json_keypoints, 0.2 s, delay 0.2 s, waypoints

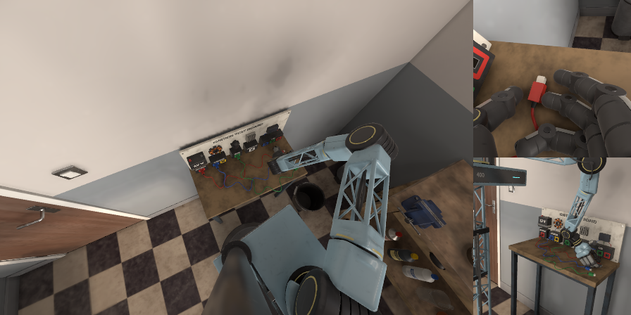R 531 499 11, 63 26 -73, 7 -96 -28, 27, tips 0 -54 176, 30 10 178, 0 -4 167, -30 -25 119. Base. Head 56 66. Camera -27 253 1132, 22 34 -91, 83 -56 0
{"arm": {"points": [455.0, 467.6, 98.3, 529.0, 521.2, 17.1, 532.2, 476.5, 3.9], "thumb": [0.0, -54.3, 176.1], "index": [30.3, 10.3, 178.0], "middle": [0.0, -4.3, 166.9], "ring": [-30.3, -25.4, 119.3]}, "base": [0.0, 0.0, 0.000], "head": [0.982, 1.153]}

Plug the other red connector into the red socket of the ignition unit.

{"arm": {"points": [455.2, 468.3, 98.5, 529.0, 516.5, 15.1, 531.5, 481.9, 5.2], "thumb": [0.0, -36.3, 176.6], "index": [30.3, 11.0, 178.4], "middle": [0.0, -2.4, 167.8], "ring": [-30.3, -25.2, 119.5]}, "base": [0.9, 0.0, -0.001]}
